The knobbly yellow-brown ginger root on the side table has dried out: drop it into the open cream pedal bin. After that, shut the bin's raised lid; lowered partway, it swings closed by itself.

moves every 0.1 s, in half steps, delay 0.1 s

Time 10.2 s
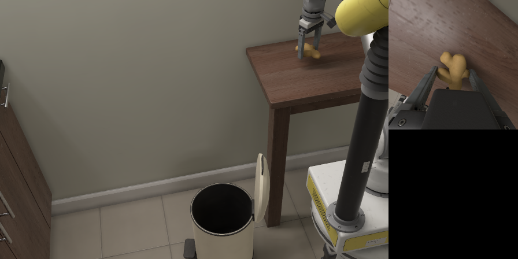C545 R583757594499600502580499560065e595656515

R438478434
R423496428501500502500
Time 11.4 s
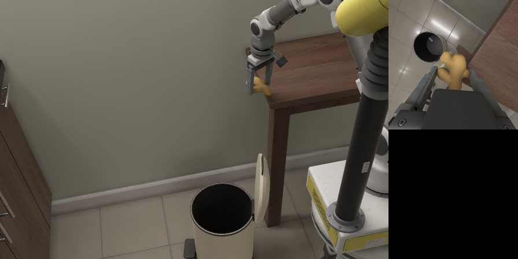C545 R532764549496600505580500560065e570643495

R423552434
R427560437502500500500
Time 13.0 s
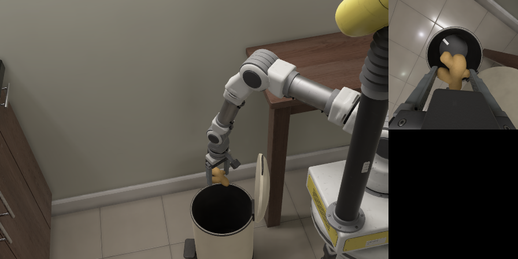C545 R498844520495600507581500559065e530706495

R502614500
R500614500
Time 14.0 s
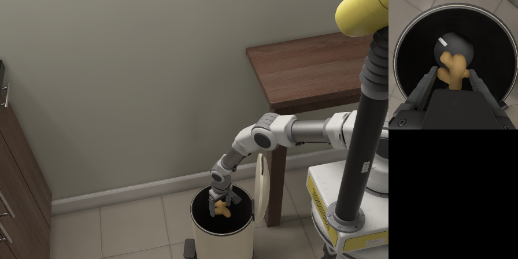C545 R498885520495600507581500559065e538749490

hold
R498500500500500500515
hold
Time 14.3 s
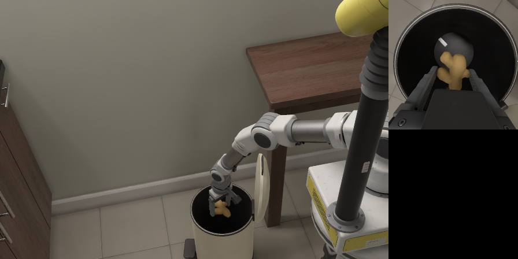C545 R498885520495600507581500559065e538749490

hold
hold
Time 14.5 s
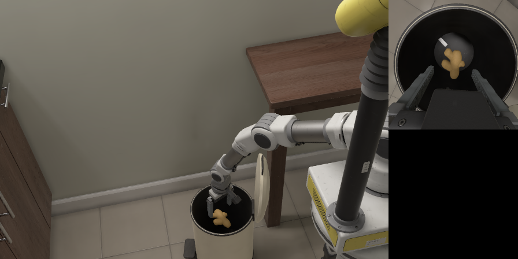C545 R498885520495600507581500559080e538749489

hold
hold
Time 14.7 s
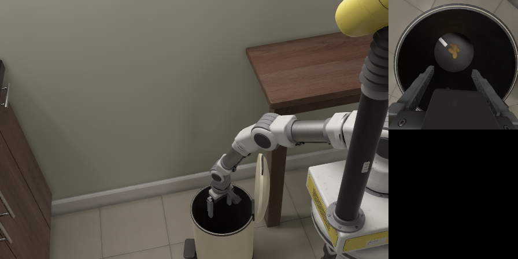C545 R498885520495600507581500559080e538749489

hold
R502474500
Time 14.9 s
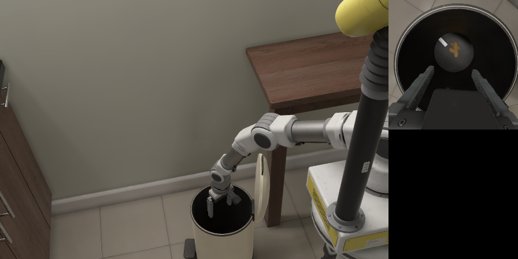C545 R498885520495600507581500559080e538749489

R502446500498500500460
R504418501499500498460
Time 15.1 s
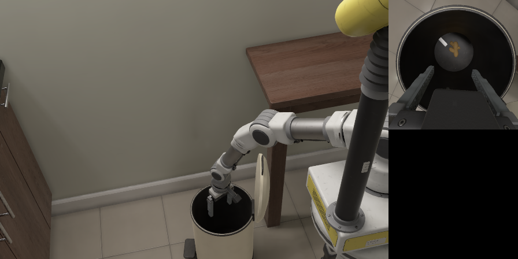C545 R498880521495600507581500559078e535742492

R511402497497500497460
R519394496497500497460
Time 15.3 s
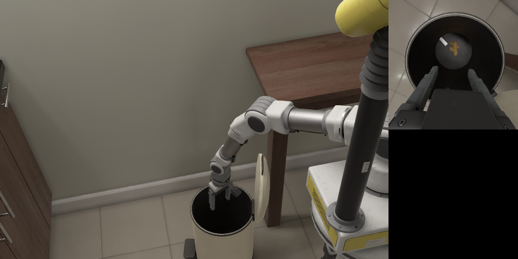C545 R499872520495600506581500559056e534736493

R525392498497500497460
R525392498497500497466
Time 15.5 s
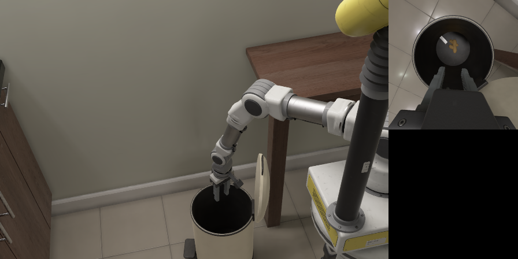C545 R501861520496600505581500559027e532722495

R527392498497500497500
R528394496495500497500
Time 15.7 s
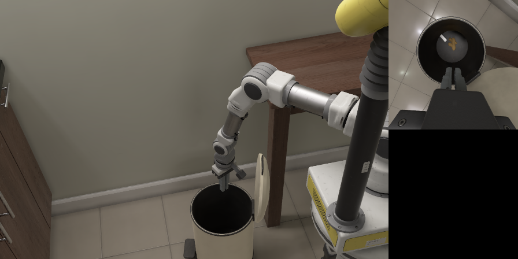C545 R504849520497600504581500559000e532709497

R528392496
R534394496497500497500
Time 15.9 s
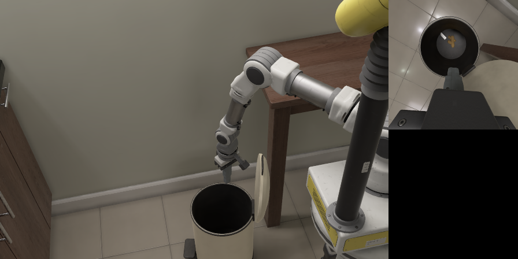C545 R508835519497600503581501559000e535692499

R542398496497500495500
R554406497497500495500
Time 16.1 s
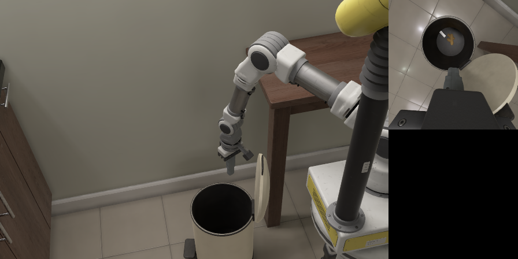C545 R511826519498600502581500559000e536686498

R567414496497500497500
R581428495
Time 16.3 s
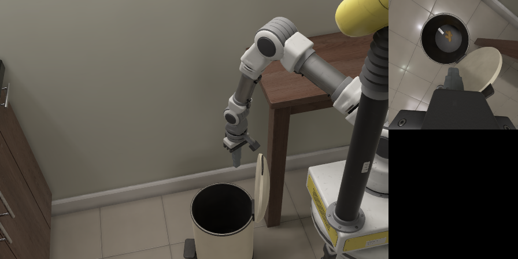C545 R519814518499600501581500559000e543671498

R592442493
R600464493
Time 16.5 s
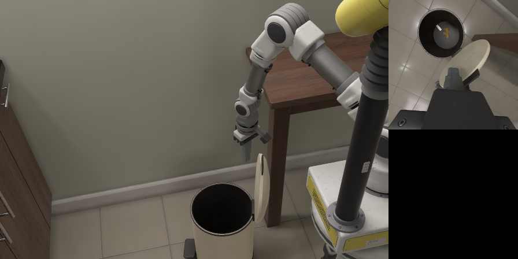C545 R528808518499600501581500559000e549663499

R602482494
R592504493
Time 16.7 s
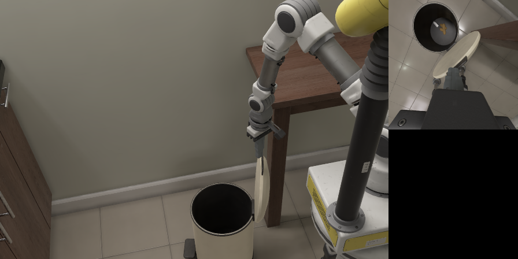C545 R539806517499600500581500559000e555659501

R573524495
R554546497
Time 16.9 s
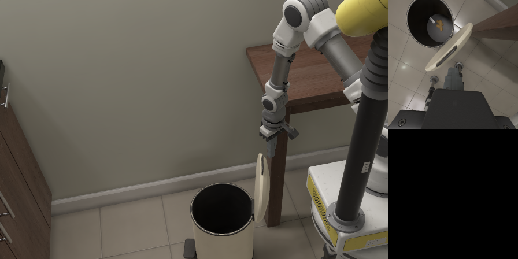C545 R546807516499600500581500559000e557659502

R533558498
R517568498
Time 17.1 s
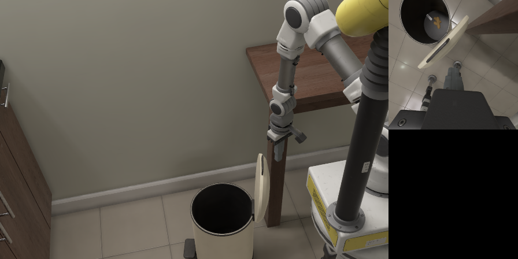C545 R552814516500600500581500559000e558665508

R506570499
R502562500
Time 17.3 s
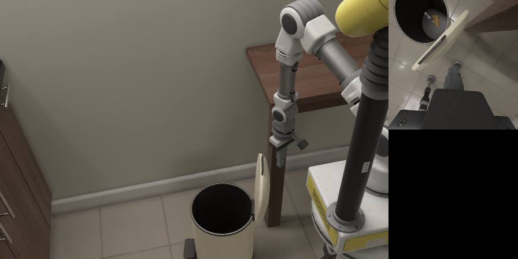C545 R552821516500600500581500559000e556672510

R500550500
R500528500
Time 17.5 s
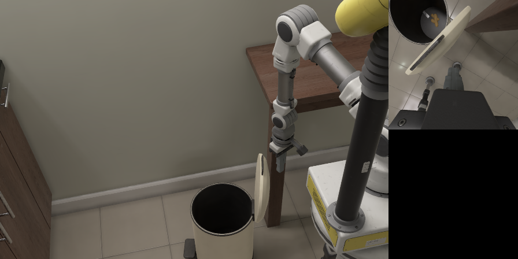C545 R553826516500600500581500559000e555676511

hold
hold
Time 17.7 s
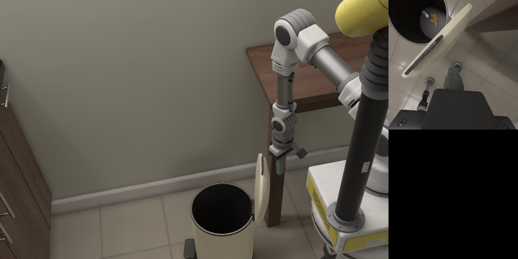C545 R552828516500600500581500559000e554679512

R500500500
R496500501
R477494503
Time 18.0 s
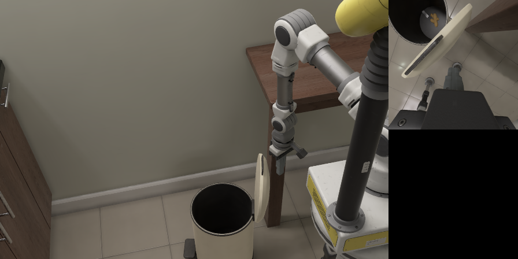C545 R552828516500600500581500559000e554679512

R454488503
R435486505
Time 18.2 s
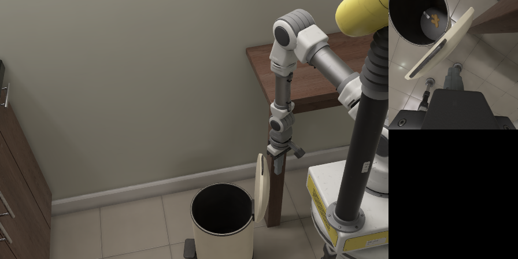C545 R549827516500600500581500559000e553679511

R427486505
R422490506
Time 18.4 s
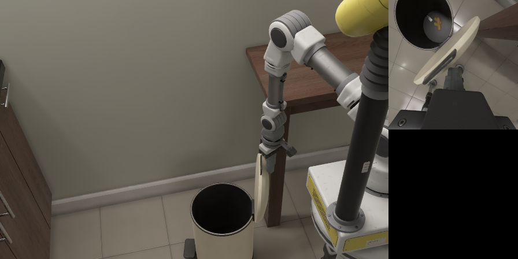C545 R540826517500600500581500559000e549677507

R420496505
R419502505
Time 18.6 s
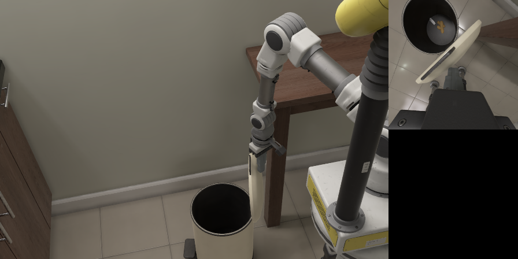C545 R532825518500600500581500559000e545678504

R416508506
R414514506
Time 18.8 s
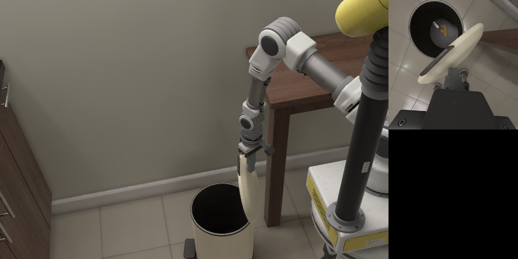C545 R525825518500600500581500559000e543679503

R418520507
R427522505
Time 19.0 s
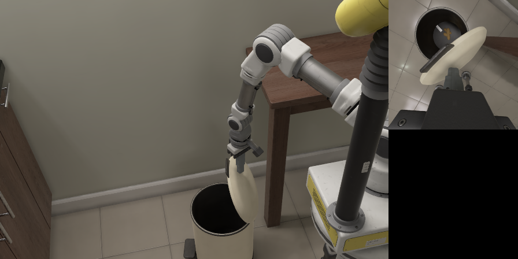C545 R514828519500600500581500559000e538684500

R439522506
R464514504
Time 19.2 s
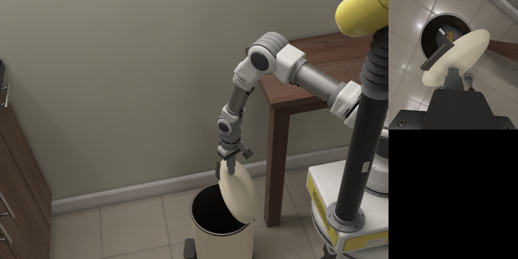C545 R507830520500600500581500559000e535689498

hold
R500500500
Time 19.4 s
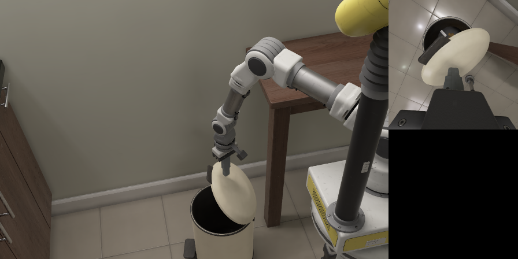C545 R506831520500600500581500559000e534690498

hold
hold
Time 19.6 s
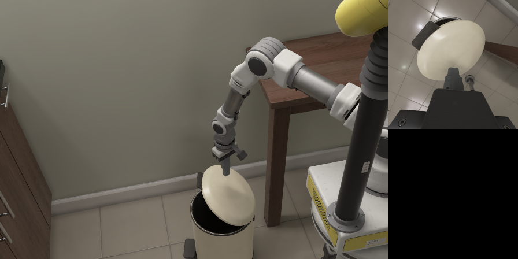C545 R506831520500600500581500559000e534690498

R511482490500500500540
R523464481500500500540
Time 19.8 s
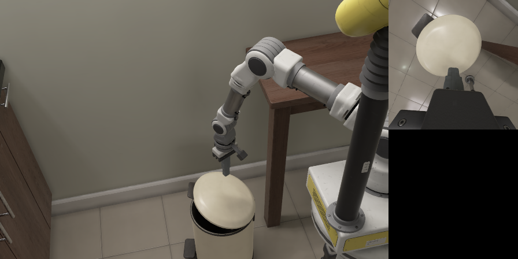C545 R507830519500600500581500559006e535688497

R533446473500500500540
R541438467500500500540
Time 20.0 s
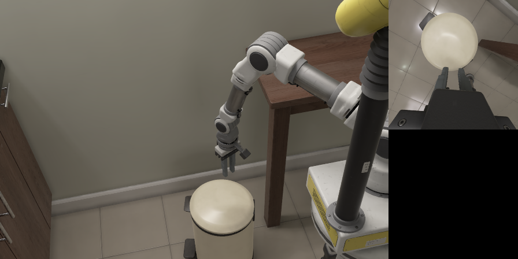C545 R509826517500600500581500559028e535685497

R541434467500500500540
R537440468498500500531
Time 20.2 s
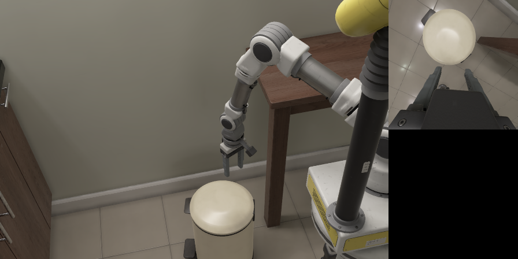C545 R514817513499600501581500559064e538673494

R529452474
R521468480
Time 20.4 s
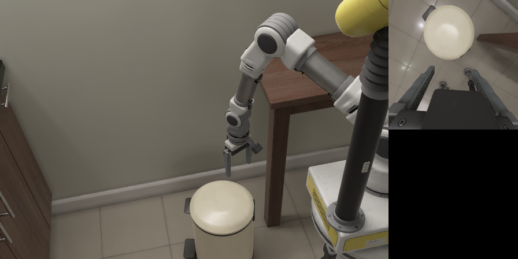C545 R517813510499600500581501559080e540670493

R513484491
hold
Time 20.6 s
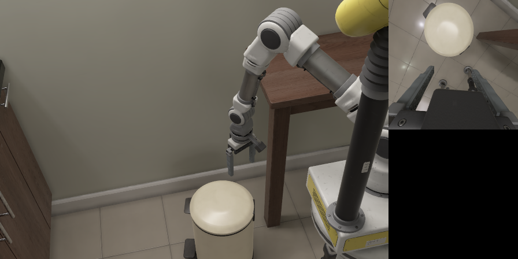C545 R519810508499600500581501559080e541666492

hold
hold
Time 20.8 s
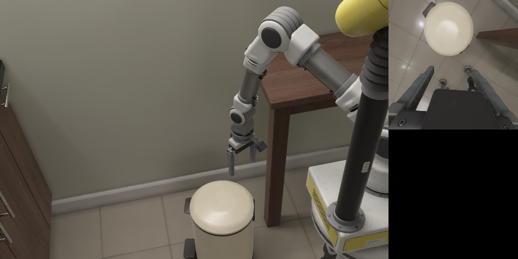C545 R519810508500600500581500559080e542665492

hold
hold
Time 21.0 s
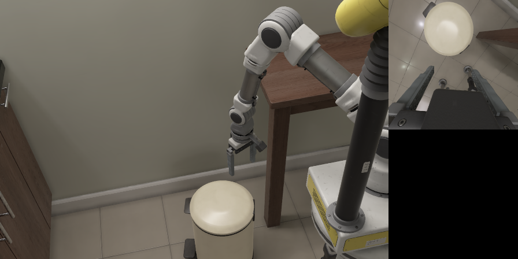C545 R519810508500600500581500559080e542665492

hold
hold
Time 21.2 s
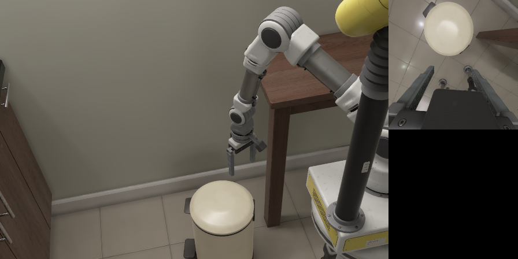C545 R519810508500600500581500559080e542665492

hold
hold
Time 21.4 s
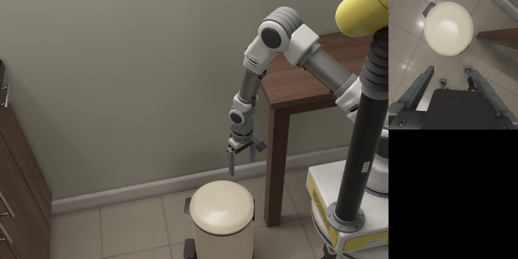C545 R519810508500600500581500559080e542665492

done
